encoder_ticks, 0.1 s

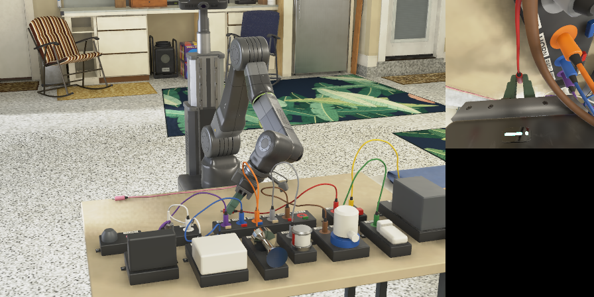R joints -6 43 79 -29 77 -48, 567 -109 40, -22 -49 -84, 91 -41 0, 13. Torso joints 328. Base. Camera 2094 -544 710, -92 25 -30, 27 96 -1
1980,2537,2950,1723,2924,1498,13,328,0,0,2048

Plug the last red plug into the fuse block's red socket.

1987,2470,2952,1837,2921,1485,0,328,0,0,2048
